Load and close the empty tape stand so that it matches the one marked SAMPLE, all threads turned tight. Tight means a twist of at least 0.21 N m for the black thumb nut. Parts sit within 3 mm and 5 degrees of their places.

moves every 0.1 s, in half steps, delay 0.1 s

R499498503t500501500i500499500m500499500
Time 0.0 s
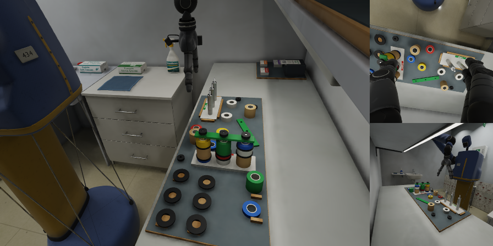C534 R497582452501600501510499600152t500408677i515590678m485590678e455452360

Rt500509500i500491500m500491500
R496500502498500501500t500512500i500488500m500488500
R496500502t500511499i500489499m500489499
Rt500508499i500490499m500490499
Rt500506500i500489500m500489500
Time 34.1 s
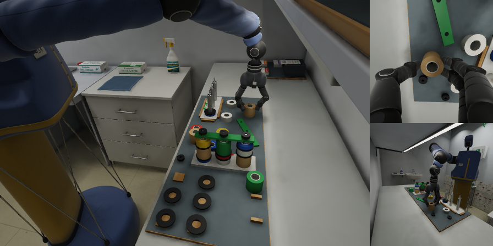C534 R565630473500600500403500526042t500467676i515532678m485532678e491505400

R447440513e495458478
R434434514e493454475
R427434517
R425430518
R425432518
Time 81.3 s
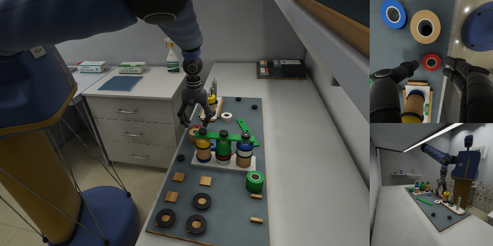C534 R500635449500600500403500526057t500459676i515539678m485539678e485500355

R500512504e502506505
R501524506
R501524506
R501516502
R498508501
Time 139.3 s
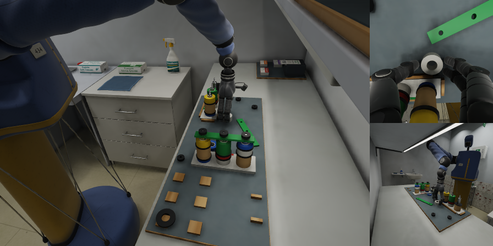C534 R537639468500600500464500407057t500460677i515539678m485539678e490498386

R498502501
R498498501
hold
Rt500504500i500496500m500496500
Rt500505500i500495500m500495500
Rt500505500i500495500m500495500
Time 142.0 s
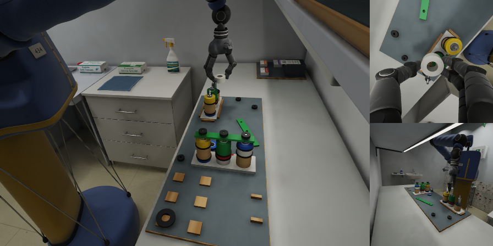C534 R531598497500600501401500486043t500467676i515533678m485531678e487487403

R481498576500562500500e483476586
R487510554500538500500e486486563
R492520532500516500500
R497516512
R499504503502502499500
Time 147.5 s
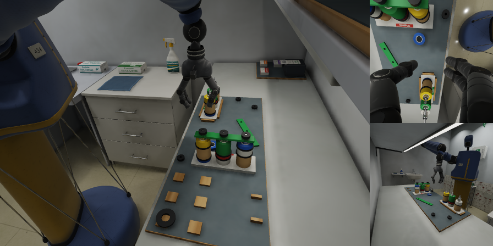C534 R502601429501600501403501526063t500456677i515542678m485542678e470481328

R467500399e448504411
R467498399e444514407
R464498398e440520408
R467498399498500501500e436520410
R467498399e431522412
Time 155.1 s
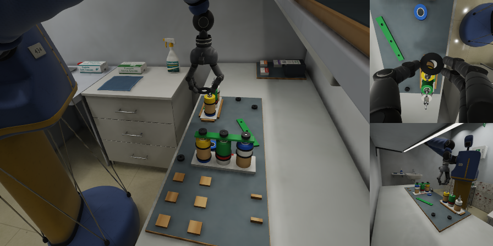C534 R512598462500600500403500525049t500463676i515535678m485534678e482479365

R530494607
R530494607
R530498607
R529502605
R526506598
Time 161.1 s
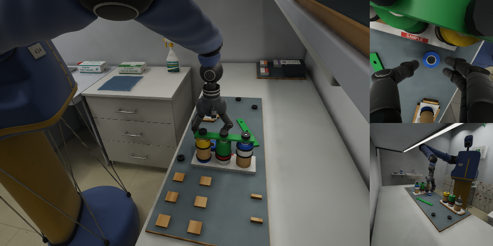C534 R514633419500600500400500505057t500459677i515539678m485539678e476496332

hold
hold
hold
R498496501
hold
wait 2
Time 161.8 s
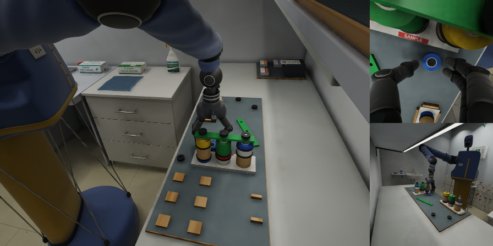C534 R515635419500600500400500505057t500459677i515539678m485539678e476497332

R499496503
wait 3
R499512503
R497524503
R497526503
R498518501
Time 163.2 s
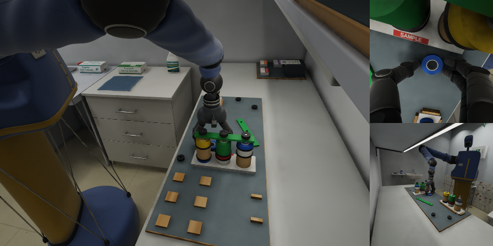C534 R515640419500600500400500505057t500459677i515539678m485539678e478501334

Rm500496500
Rt500505500i500495500m500496500
Rt500505500i500495500m500496500
Rt500505500i500495500m500496500
Rt500506500i500495500m500496500
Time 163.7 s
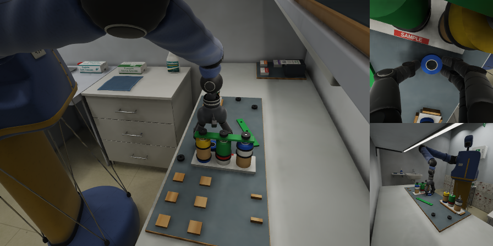C534 R515640419501600500400501505046t500464677i515532678m485532678e478501334

Rt500501499i500501500m500496500
Rt500505498i500497499m500498499
Rt500510497i500494498m500495498
R496496502t500514497i500491498m500493498
R496478502
R499454503i500491498m500492498e494474496
R499426507e490458498
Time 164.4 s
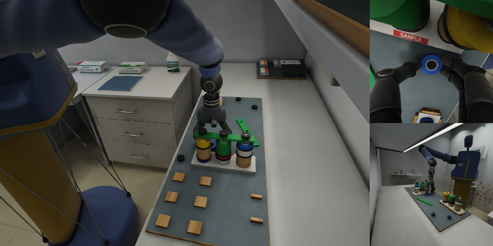C534 R515639419500600500400500505043t500466676i515531678m485531677e477500333

R498410516e490452502
R503404536500502500500e496454517
R506408554498506501500e505456535
R508422573498508501500e513464555
R510434587500506500500e518472566
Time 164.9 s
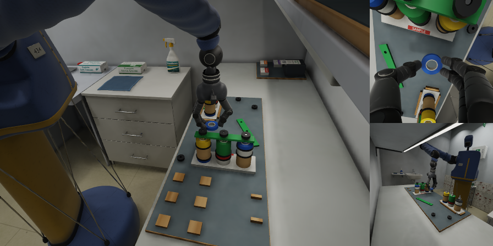C534 R516615428500600500400500508043t500466676i515531678m485531677e476485340

R512448597500506500500e522476580
R511460600500506500500
R511468604500506500500
R512472606500506500500
R512472606500506500500e519496594
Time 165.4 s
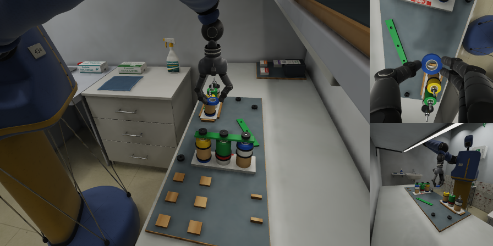C534 R519604451500600500401500513043t500466676i515531678m485531677e481481358

R511472604500506500500e514492597
R512472606501506497500
R512474606501506497500
R514474605502506499500
R512476606500508500500
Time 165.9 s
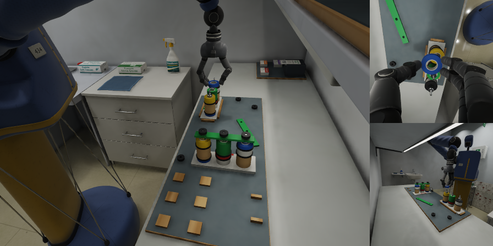C534 R524597482500600500402500519043t500466676i515531678m485531677e485479389

R511484604499506498500e498506606
R510494603501506497500e491496609
R508508588501506497500e486492598
R506520567e492508580
R502530540502502499500
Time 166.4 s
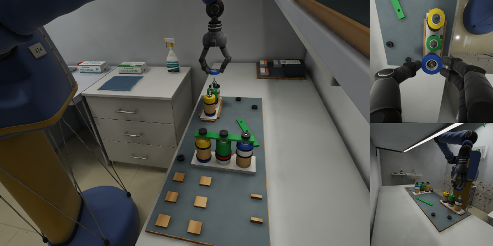C534 R527595506500600500403500525043t500466676i515531678m485531677e483478412

R502532519
R500522504
hold
hold
hold
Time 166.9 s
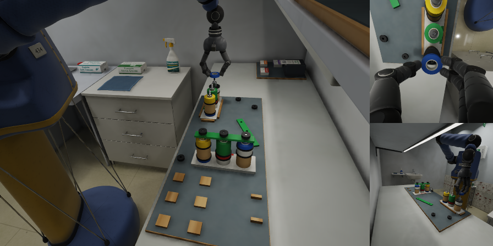C534 R528602512500600500403500525043t500466676i515531678m485531677e484482417

hold
hold
hold
R498500501
hold
hold
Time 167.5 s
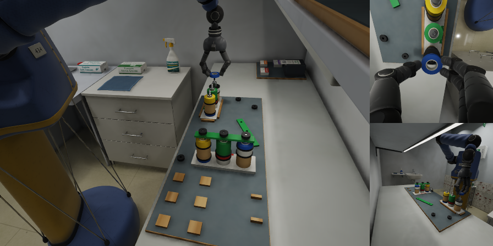C534 R528602512500600500403500525043t500466676i515531678m485531677e484482417

hold
R495522502
R495544502
R496552502
R499542503
R496534502499500498500
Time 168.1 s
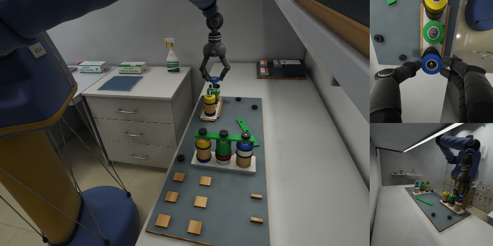C534 R528611512500600500403500525043t500466676i515531678m485531677e485489418

R496524502
R496512502
hold
hold
Rt500510498
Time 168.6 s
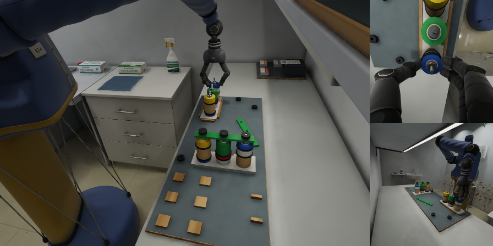C534 R528616512500600500403500525043t500466676i515531678m485531677e486491419

Rt500501502i500500501m500501502
Rt500480506i500521505m500516504
Rt500457504i500544504m500535506
Rt500448498i500547500m500550500
Ri500533496m500542496
Rt500482495i500519496
Rt500495498i500512497m500511497
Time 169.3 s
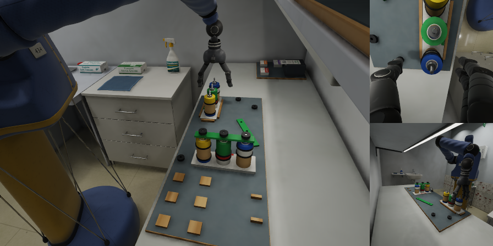C534 R528616512500600500403500525142t500414679i515579681m485580681e486491419

Rt500497498i500507498
Rt500503499i500498499m500497499
R497490499t500511500i500489500m500488500
R496482495t500513500i500489500
R494476487t500511499i500490499m500490499e498484490
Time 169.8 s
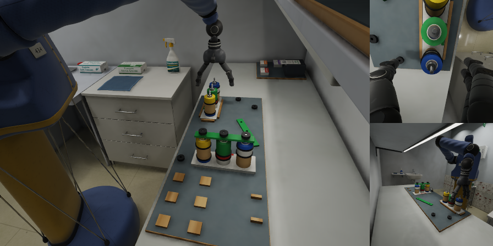C534 R528615512500600500403500525142t500417677i515582679m485581679e486490418

R492478477500498500500t500507499i500490499m500490499
R492482466500496500500t500505500i500489500m500489500
R490490458500496500500t500505500i500488500m500488500
R491494454498494501500t500506500i500488500m500488500
R489496450498494501500t500507500i500488500m500488500
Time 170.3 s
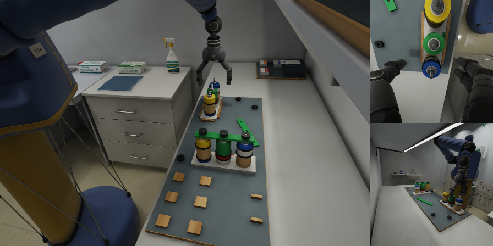C534 R526611503501600500403501523114t500429677i515565678m485565678e486485408

R489496450500494500500t500508500i500488500m500488500
R488496448501494502500t500509500i500488500m500488500
R488498448499494503500t500509500i500488496m500488496e500492456
R488498448498494501500t500509500i500488490m500488490
R489498450500494500500t500509500i500487483m500487483
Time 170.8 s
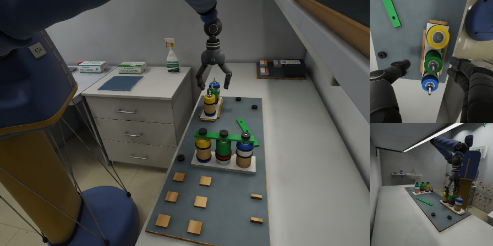C534 R523611489500600500401500517082t500441677i515545676m485545676e486482394

R489498450500492500500t500509500i500489486m500489486
R488498448498492501500t500512493i500497493m500496493
R488496448498494501500t500512488i500497498m500497498
R489496450500494500500t500512484i500497499m500497499
R491498449500494500500t500511490i500501499m500499499e494494457
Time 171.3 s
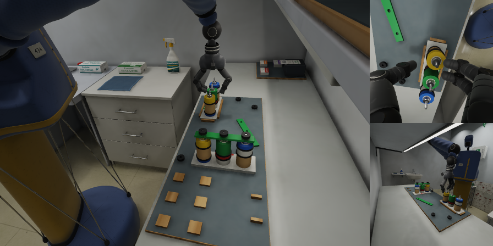C534 R521611476500600500401500511054t500457670i515534661m485533661e485481384

R493502449498494501500t500502501i500499499m500496499
R500506450498494501500t500496503i500499500m500499500
R510510454500494500500t500500497
R521514458500494500500t500504494
R529520466500494500500t500505496
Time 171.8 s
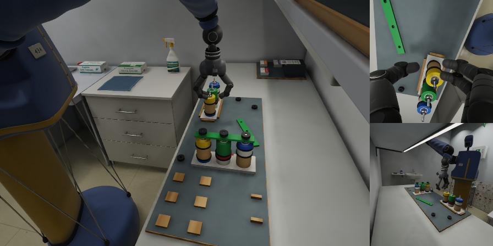C534 R521612463500600500400500505045t500463663i515531660m485530660e484480372

R534522472500494500500t500501499i500498499m500498499
R533524477500494500500t500501500i500499500m500501500
R536524478500494500500t500501500m500501500
R536524478499492498500e505514507
R538522477499492498500e505514507
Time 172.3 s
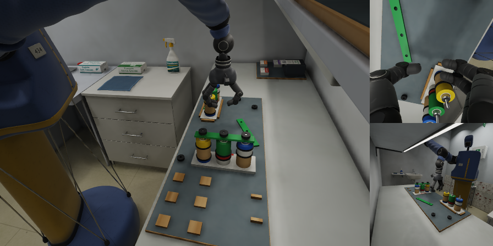C534 R532620454499600500400499499040t500467659i515530660m485530660e485485369

R537522479499494498500e509536496
R536524478500494500500e511554486
R535526476500494500500e509546492
R538524477499494498500
R535522480499494498500
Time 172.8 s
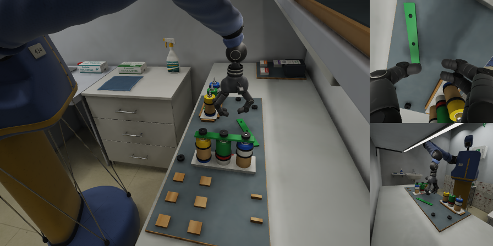C534 R542627447499600500400499493040t500468659i515530660m485531660e487493367

R533520481499494498500
R531520480499496498500
R527518482499496498500e506534499
R522518486502496499500e508546492
R520516487502496499500e507540495
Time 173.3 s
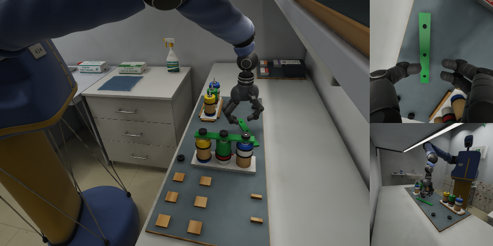C534 R551633442500600500401500488040t500468659i515530660m485531660e488500367

R516514491
R511512495499498498500
R507512497
R503512497
R499506498
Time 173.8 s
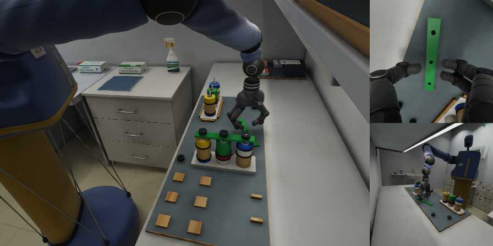C534 R555638440500600500401500486040t500468659i515530660m485531660e489504367

hold
hold
hold
hold
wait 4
R497512503500502500500
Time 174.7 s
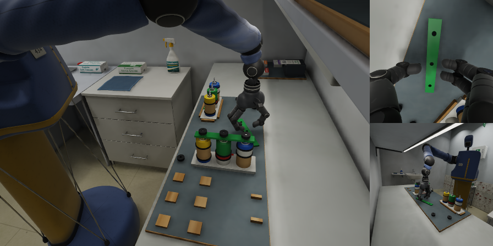C534 R555638439500600500401500486040t500468659i515530660m485531660e489504367

R496528506
R496530506
R497522503
R498510501
hold
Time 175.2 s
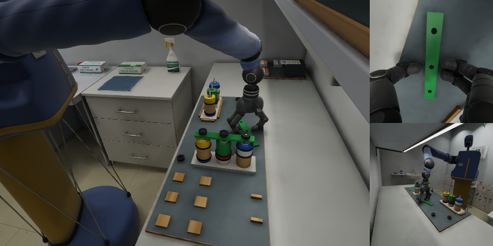C534 R555645440500600500401500487040t500468659i515530660m485531660e489508369

R498496501
hold
Rt500504500i500496500m500496500
Rt500505500i500495500
Rm500496500
Rt500503500i500495500m500496500
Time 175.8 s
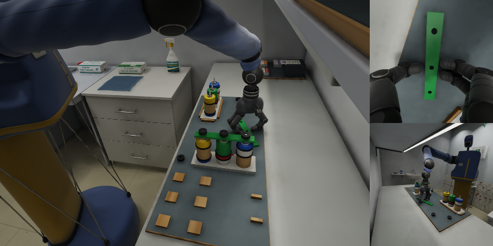C534 R555645440500600500401500487032t500472659i515526660m485527660e489508368

Rt500502500i500495501m500496501
Rt500503500m500496501
Rt500503500i500501500m500495500
Rt500504500i500501500m500495500
Rt500499500i500499500m500499500
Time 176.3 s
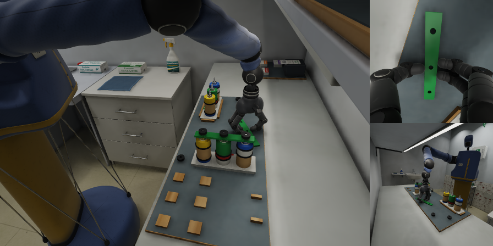C534 R555645440500600500401500487025t500475659i515523660m485522661e489508368

Rt500500499i500497499m500499499
Rt500502498i500495499m500497498
hold
Rt500504499m500497499
R496490502i500497499m500497499
R496482502
R497478503
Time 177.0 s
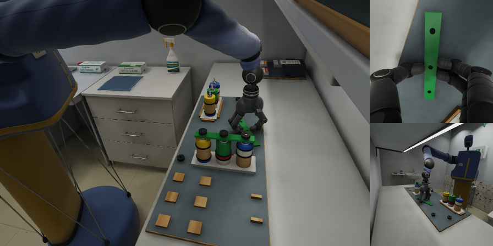C534 R555643440500600500401500487022t500476659i515520660m485520660e489507368

R496476506t500504498i500497499m500497499
R488456518498504501500
R479436531498510501500
R468426551500514500500
R461430565500516500500e499468529
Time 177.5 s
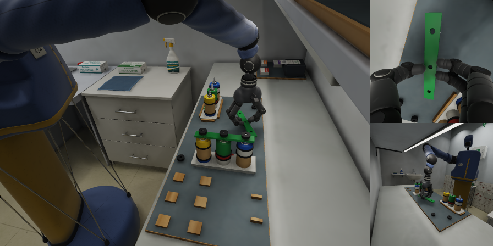C534 R552633445500600500400500492021t500476659i515520660m485520660e489503368

R455438577500516500500
R451442583498516501500
R451448583498516501500
R451448583500516500500
R451448583500516500500e499482548
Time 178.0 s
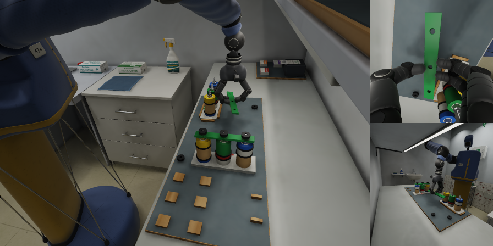C534 R540618465501600500400501507021t500476659i515520660m485520660e488495377

R450448581501516502500e499480553
R451448583501516502500e497478554
R452452580500516500500e491460565
R457464571500514500500e491464563
R462478563500510500500
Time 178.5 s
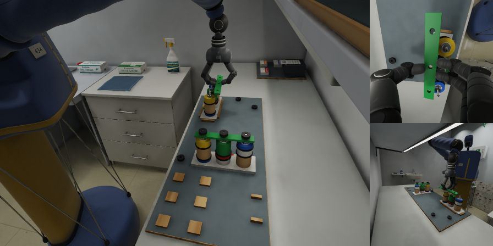C534 R527604488501600500403501523021t500476659i515520660m485520660e487484394

R473502543501506502500
R484518524
R492514512
hold
hold
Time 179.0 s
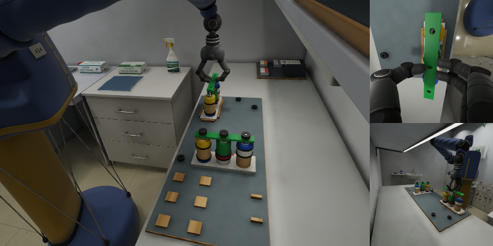C534 R523607495500600500403500525021t500476659i515520660m485520660e487486399

hold
R495504502499502498500
R491510504
R491514504500502500500
R496516502
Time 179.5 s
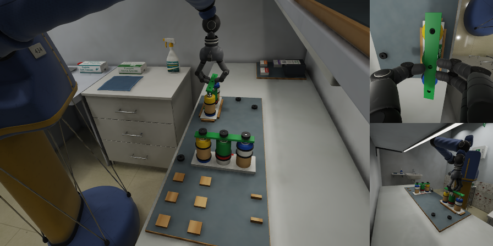C534 R522608495500600500404500527021t500476659i515520660m485520659e487488399

R497518499
R496526500
R496530502
R496518502
R496506500
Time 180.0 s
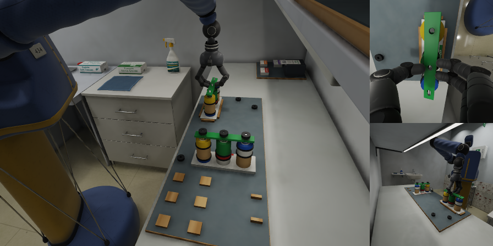C534 R522614495500600500404500527021t500476658i515519660m485520659e488491399

R496502500
hold
hold
Rt500502499i500499500m500499500
Rt500500501i500499500m500499500
Rt500498500i500502500m500502500
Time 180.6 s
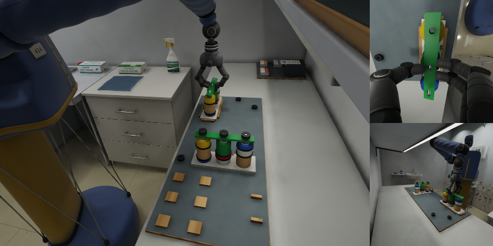C534 R522614495500600500404500527021t500476658i515519660m485520660e488491399

Rt500497500i500503500m500503500
Rt500496500i500504500m500504500
Rt500493500i500508500m500507500
Rt500496500
Rt500498500m500505500
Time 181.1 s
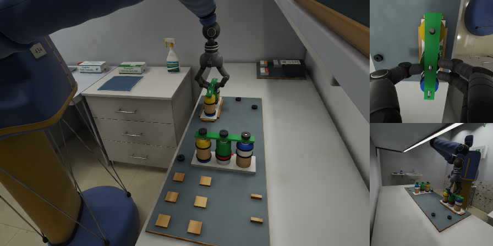C534 R522614495500600500404500527033t500470658i515526660m485525660e488491399

hold
Rt500501500
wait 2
R499490503
R497478503
R496470502
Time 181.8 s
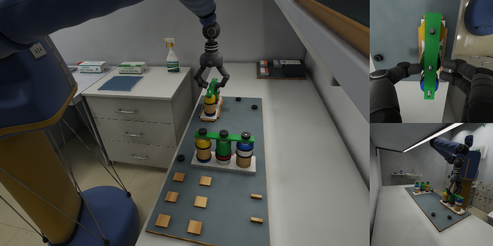C534 R522613495500600500404500527037t500470658i515529660m485529660e488490399

R498470501
R498476501
Re498492505
hold
hold
